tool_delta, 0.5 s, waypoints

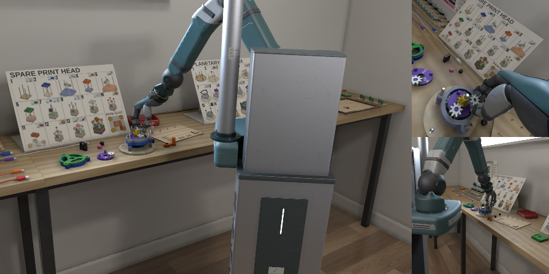R -223 484 1464, -10 99 -12, -77 0 63, 16, tips 15 30 124, 24 63 125, 6 60 124. Base. Camera 558, 1 33 94, 100 -4 0

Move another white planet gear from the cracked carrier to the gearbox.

R500500504500499498485t501504499i500496499m500501500 B500500500
